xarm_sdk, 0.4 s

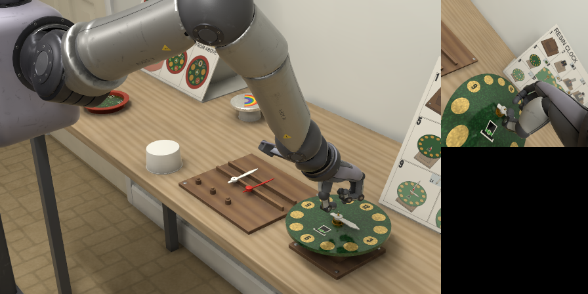R 426 -361 90, 5 0 -100, 100 -5 5, 5, tips 15 27 91, 15 53 91, 6 36 62, -8 34 55. Base. Camera -325 -1058 747, 52 72 -47, 80 -60 -4
arm.set_servo_cartesian([426.0, -360.9, 89.8, 177.3, -0.2, 87.1])
arm.set_gripper_position(55)
arm.move_thumb(14.8, 26.8, 90.8)
arm.move_index(14.8, 52.9, 91.5)
arm.move_middle(5.5, 36.3, 61.9)
arm.move_ring(-8.0, 33.6, 55.3)
base.move(0.0, 0.0, 0.0)

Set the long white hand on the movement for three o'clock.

arm.set_servo_cartesian([425.9, -351.5, 94.6, 177.6, 0.1, 82.8])
arm.set_gripper_position(110)
arm.move_thumb(13.8, 22.9, 90.8)
arm.move_index(13.8, 56.4, 91.5)
arm.move_middle(5.5, 36.4, 62.0)
arm.move_ring(-8.0, 33.6, 55.4)
base.move(0.0, 0.1, 0.0)
